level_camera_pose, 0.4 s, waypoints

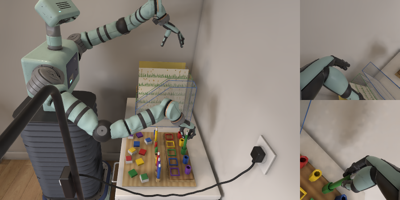R 207 660 717, 3 100 0, 100 -3 2, 7, tips 13 29 105, 21 47 106, 5 50 105. L 128 310 1006, 0 100 0, -100 0 -3, 81, tips 13 10 103, 18 -89 104, 3 -90 105. Camera 799, 3 54 84, 100 -5 0
R552665429503600500600497502007t500500500i500500500m500500500 L532577502500600500400500497081t500500500i500500500m500500500

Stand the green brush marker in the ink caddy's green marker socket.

R552673429503600501600497502000t501506498i499496499m500497499 L532577501
